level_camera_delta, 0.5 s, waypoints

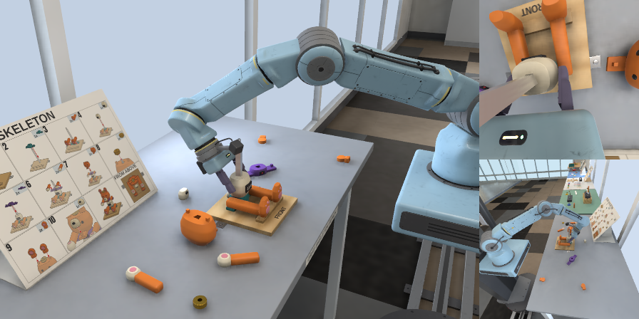R -21 530 927, 51 82 -25, -46 1 -89, 65. Camera 599, 0 44 90, 100 0 0

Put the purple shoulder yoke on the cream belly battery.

R477452528500505501500
